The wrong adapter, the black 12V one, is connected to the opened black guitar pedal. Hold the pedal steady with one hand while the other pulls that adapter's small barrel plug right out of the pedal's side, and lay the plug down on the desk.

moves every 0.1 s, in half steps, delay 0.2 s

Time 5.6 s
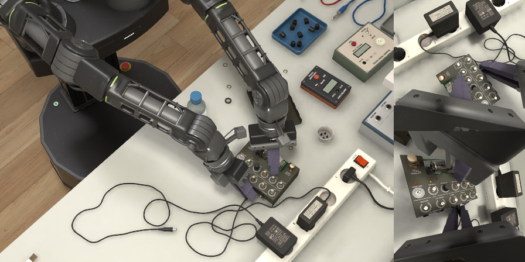C560 R531857401547586480567451444010e427784456 L547851416509595471401507493000e496770506

R470498452 L518552534
R471498454
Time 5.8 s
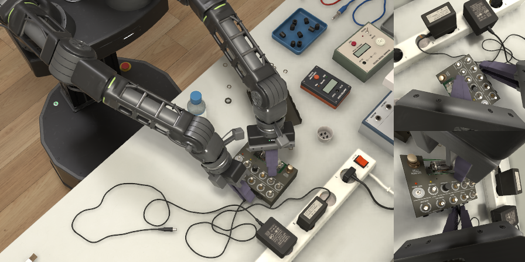C560 R530857401547586479567450445010e426783456 L546851416508595470400507493000e495770505

hold
R503502499499502502500
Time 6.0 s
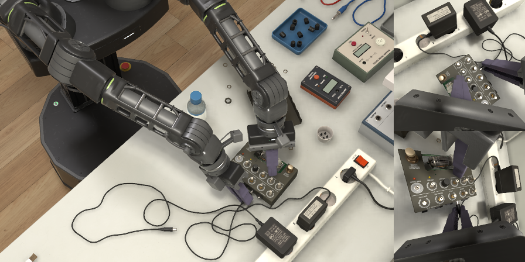C560 R526857395545586476566450444010e425783455 L549851418510595472401508492000e496769505

hold
hold
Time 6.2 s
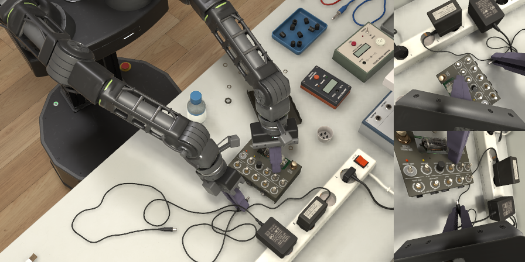C560 R527857395544586475566450444010e426784455 L549851418510596473401509492000e496770505

hold
hold
hold
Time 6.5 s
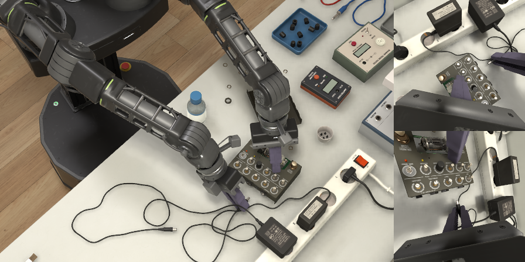C560 R527857395544586475566450444010e426784455 L549851418511596473401509493000e496770505

R503500499
hold
hold
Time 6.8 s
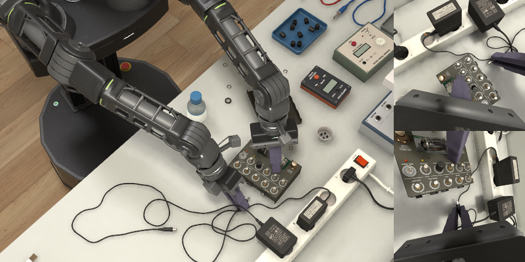C560 R527857394544586475566450444010e426784456 L549851418511596473401509493000e496770505

R502500501
hold
R498500503501496503500 L498550513
R490500508501490506500 L497546512
